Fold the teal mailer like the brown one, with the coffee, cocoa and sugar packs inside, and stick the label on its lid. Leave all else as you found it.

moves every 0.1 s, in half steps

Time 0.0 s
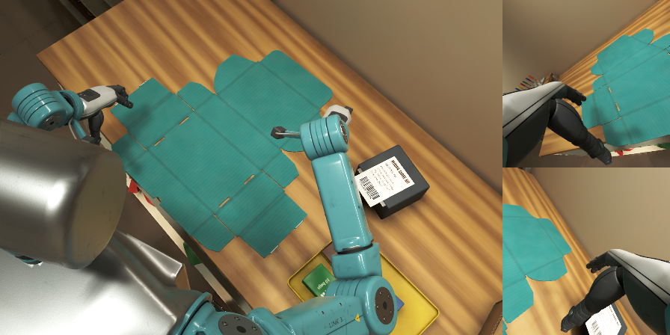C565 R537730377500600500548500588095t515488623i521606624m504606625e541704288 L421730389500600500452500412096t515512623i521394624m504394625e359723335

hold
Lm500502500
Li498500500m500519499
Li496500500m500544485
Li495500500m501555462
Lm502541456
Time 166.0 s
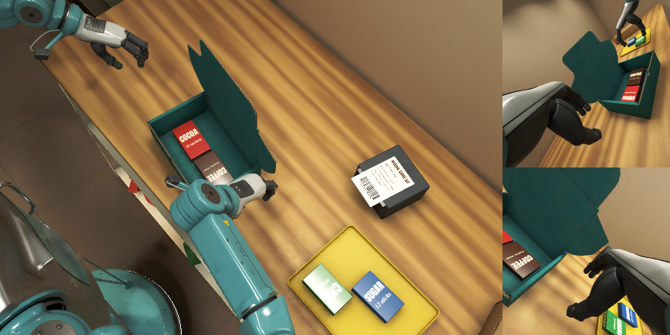C565 R496735342500600501579500561069t515504625i521589625m504589626e507686259 L428724424526597499404526503040t515481625i521426625m504425625e322690415

R596500446
R596500446500496500500
R596500446500496500500
R596500444500496500500
R596500444500496498500
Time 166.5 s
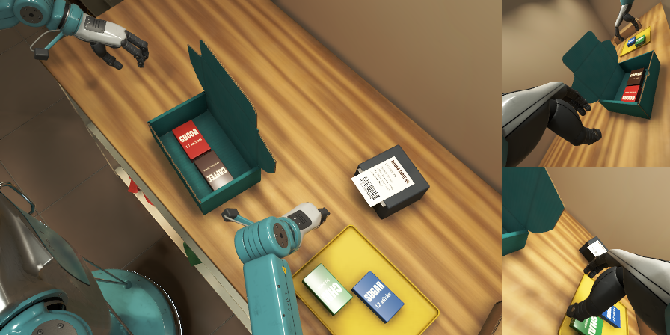C565 R521735327499600500577501564069t515504625i521589625m504589626e504678238 L428724424526597499404526503040t515481625i521426625m504425625e322690415

R594500445500496498500
R594502445500496500500
R596500444500496500500
R596500444500496500500e494480482
R592508447500496500500
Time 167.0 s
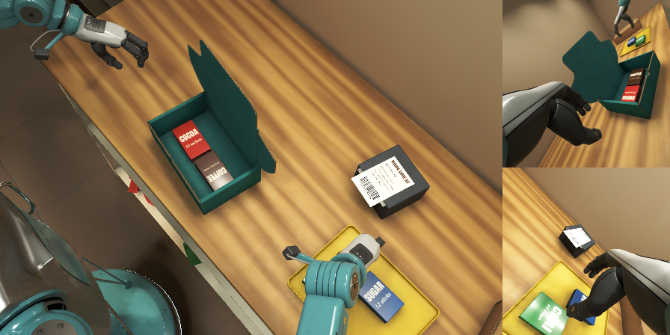C565 R547735312499600500574501567069t515504625i521589625m504589626e501673229 L428724424526597499403526503040t515481625i521426625m504425625e322690415

R584520453500496498500
R567548461
R551566469
R527550482
R510520494
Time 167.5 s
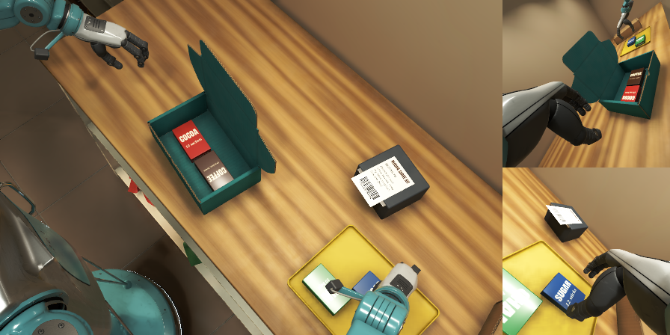C565 R563746302499600500573500569069t515504625i521589625m504589626e502676232 L428724424526597499403526503040t515481625i521426625m504425625e322690415

R500502500
hold
R500504500
R500522500
R498542500500502500500
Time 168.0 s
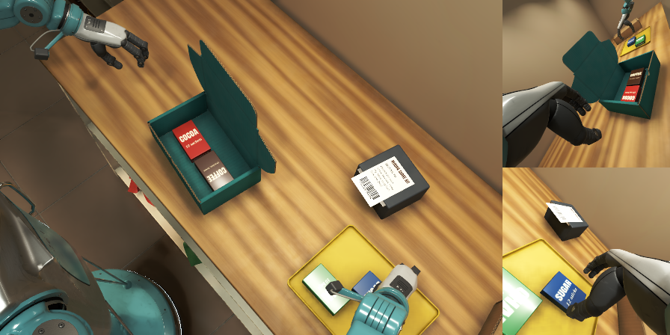C565 R563748302500600500573500568069t515504625i521589625m504589626e502676232 L428724424526597499403526503040t515481625i521426625m504425625e322690415

R498548500
R498544500500502500500
R498538500
R498534500
R500520502
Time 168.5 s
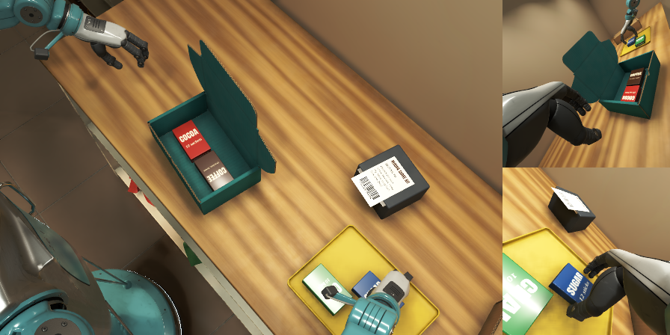C565 R562759302500600500574500568069t515504625i521589625m504589626e503681235 L428724424526597499403526503040t515481625i521426625m504425625e322690415

hold
hold
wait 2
Rt500502500i500497500m500497500
Rt500504500i500495500m500495500
Rt500504500i500495500
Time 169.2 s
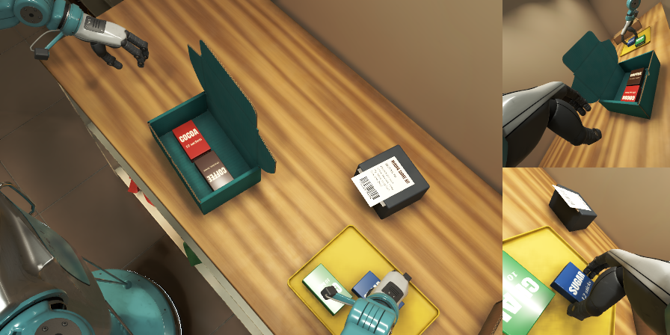C565 R562760302500600500574500567065t515506625i521586625m504587626e503681236 L428724424526597499403526503040t515481625i521426625m504425625e322690415

Rt500504500i500495500m500495500
Rt500504500i500495500m500495500
Rt500504500i500495500m500495500
Rt500504500i500495500m500494500
Rt500504500i500495500m500494500
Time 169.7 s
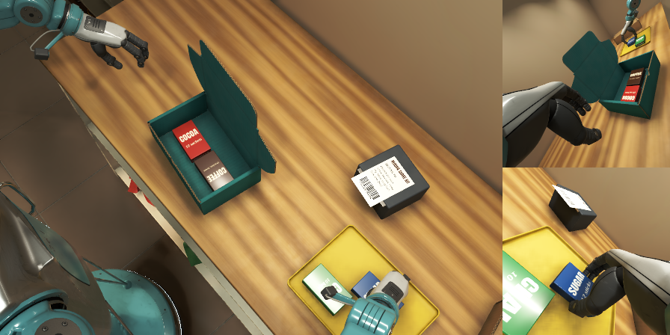C565 R562760302500600500574500567052t515511625i521579625m505579626e503681236 L428724424526597499403526503040t515481625i521426625m504425625e322690415

Rt500501500i500499500m500499500
Rt500507499i500497499m500499499
Rt501514499i500493499m500497499
Rt501517498i500491499m500495499
Rt501515498m500495499
Rt501517498i499488499m500492499
R500496500t501516498
R500482500m500493498
R500464500i500489498
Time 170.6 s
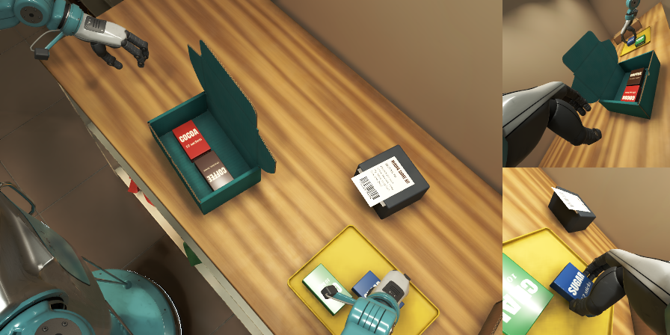C565 R562758302500600500574500567049t515513624i521577626m504578626e503681235 L428724424526597499403526503040t515481625i521426625m504425625e322690415

R500442498
R500424500
R502408500
R500410500
R500442500
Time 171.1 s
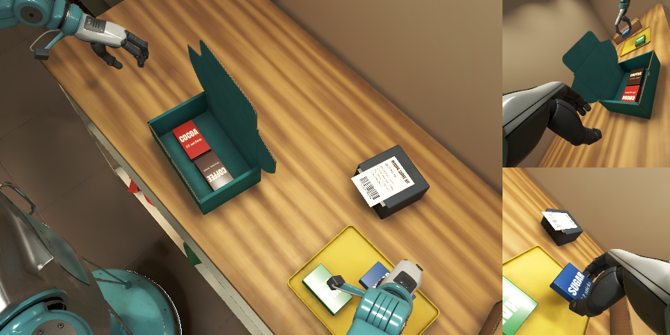C565 R562737302500600500574500567049t515513624i521577625m504577625e501674230 L428724424526597499403526503040t515481625i521426625m504425625e322690415

hold
hold
R500500500
R493500504
R461498523500502500500
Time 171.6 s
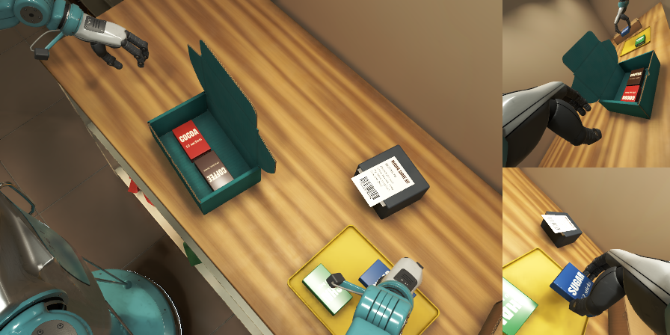C565 R561736303500600500574500567049t515513624i521577625m504577625e501673229 L428724424526597499403526503040t515481625i521426625m504425625e322690415

R425500543500504500500
R406498555500504500500
R404498556500504500500e505500512
R405498557500504502500
R406498555501504502500
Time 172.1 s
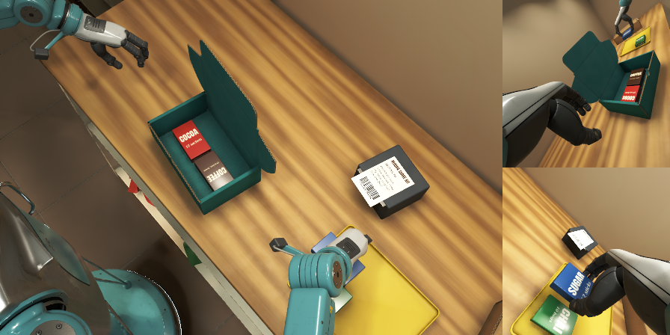C565 R537736318500600500576500564049t515513624i521577625m504577625e502673231 L428724424526597499403526503040t515481625i521426625m504425625e322690415

R404498554501504502500
R405498557500504500500
R405498557500504500500
R405498557500504500500t500517498m500494499e517526564
R406498555500504502500e515526574
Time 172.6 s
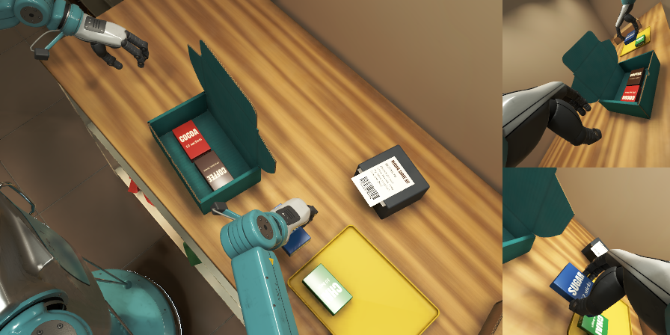C565 R512735333500600500579500561049t515513624i521577625m504578625e506680243 L428724424526597499403526503040t515481625i521426625m504425625e322690415

R406498555500504502500e510530583
R404498554e504534592
R405498557500504500500e498536600
R412500563500504500500e489534609
R421502569500504500500e480530613
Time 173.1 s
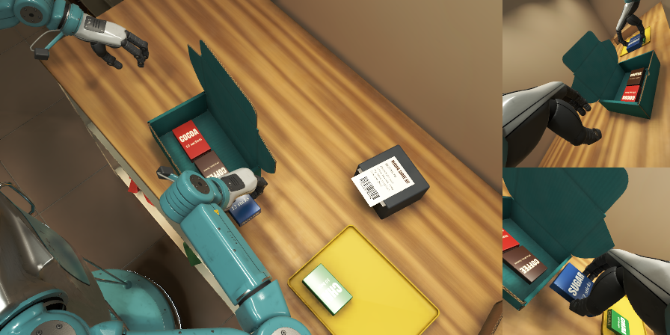C565 R487735348500600500581500558049t515513624i521577625m504578625e506689268 L428724424526597499403526503040t515481625i521426625m504425625e322690415

R435504581500504500500e474524613
R444504591500504500500e466518613
R449506597e457514607
R451508597500502500500e451510599
R454518592500504500500e447508588
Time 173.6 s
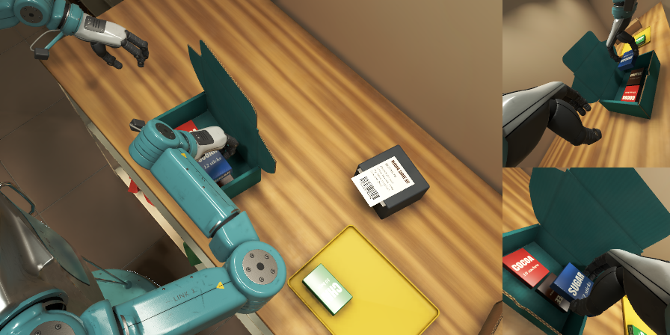C565 R473737373500600499583501556049t515513624i521577625m504578625e497693297 L428724424526597499403526503040t515481625i521426625m504425625e322690415

R459530582e447512573
R469554560502502500500e453522546
R481574536e464530522
R492572515e476530504
R497556503e488524497
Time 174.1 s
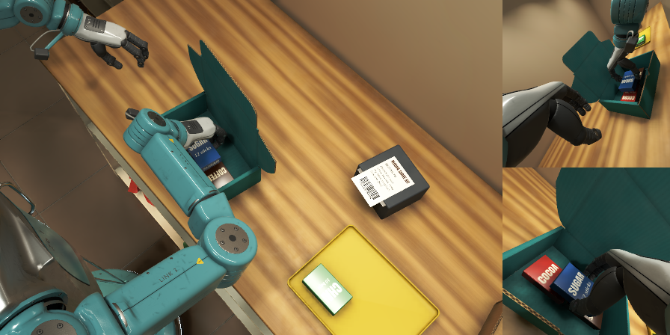C565 R467752385500600500584501554049t515513624i521577625m504578625e485699309 L428724424526597499403526503040t515481625i521426625m504425625e322690415

R500532500
hold
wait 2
Rt501513498i500492499m500496499
Rt500504500i500497500m500498500
Rt500499500i500501500m500501500
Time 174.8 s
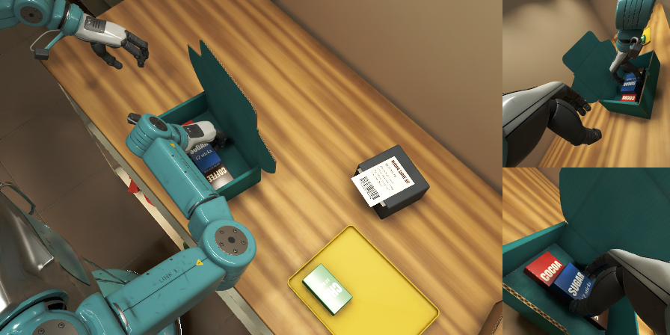C565 R467755384499600500584500554050t515512624i521577625m504578625e485701308 L428724424526597499403526503040t515481625i521426625m504425625e322690415

Rt500499500i500501500
Rt500499500i500502500m500502500
Rt500498500i500502500m500503500
Rt500495500i500507500m500506500
Ri500507500m500506500
Rt500498500
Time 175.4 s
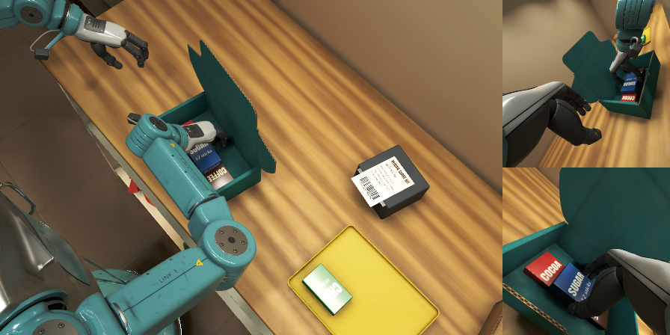C565 R467755384499600500584500554062t514507625i521584626m504584626e485701308 L428724424526597499403526503040t515481625i521426625m504425625e322690415

hold
hold
Rt501501500
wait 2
R500498500
R500484500
R500466500
R500450498
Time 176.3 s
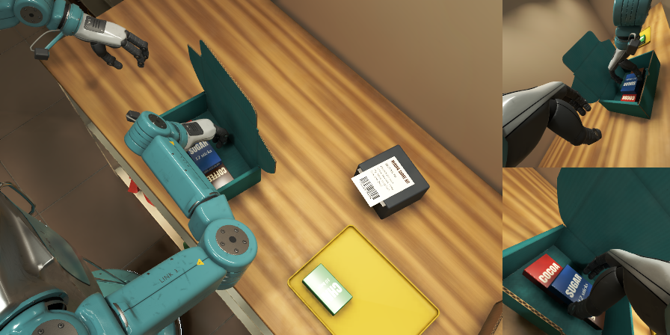C565 R467751385499600500584500554063t515507624i521586626m504586626e486699308 L428724424526597499403526503040t515481625i521426625m504425625e322690415

R503440495
R509432488
R513436481e525468492
R510460486
hold
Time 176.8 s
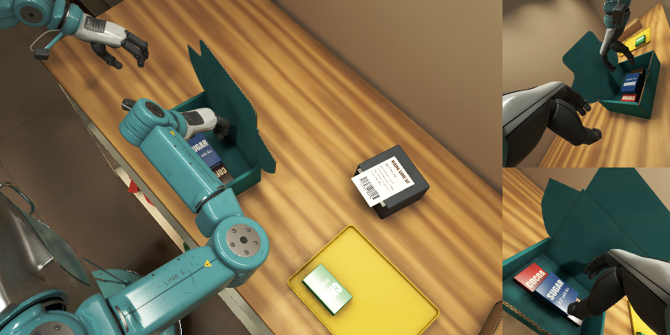C565 R469736381500600501584500554063t515507624i521586626m504586626e490693307 L428724424526597499404526503040t515481625i521426625m504425625e322690415

hold
R500500500
R500498500 L500498500
R500488500e487514495 L500490500e501496496
R498474500500500498500e472522489 L500472500500500498500e500488492
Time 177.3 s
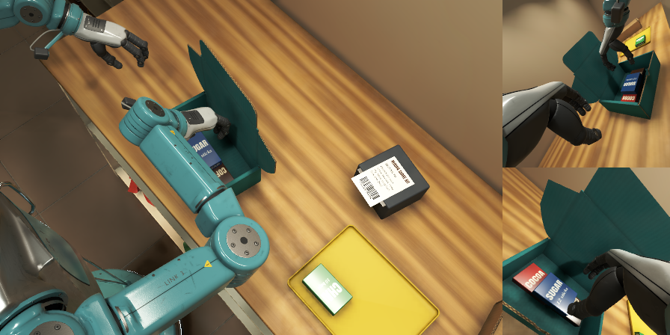C565 R469735381499600500584500554063t515507624i521586626m504586626e490694307 L428723424526597499404526503040t515481625i521426625m504425625e322689415

R498458500e462516486 L499458498e502478490
R500448500e460506488 L499448498e504472491
R500448500e461496490 L500448500e506470491
R500456500e466488489 L502456500e506468491
R500458500e465486491 L500458500e506468491
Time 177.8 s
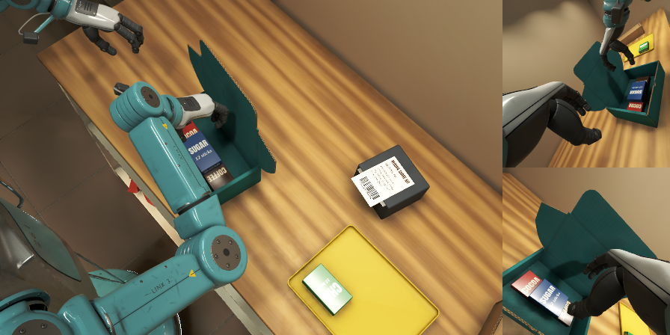C565 R469722381500600500584500554063t515507624i521586626m504586626e480694304 L428710424527596499404527503040t515481625i521426625m504425625e323682412

R500460500e461490492 L500460500e506470491
R500470500e457494491 L500468500e506474491
R502486500500500500500e457504491 Le504484491
R500498500e470510495 L502498500
Re488508499
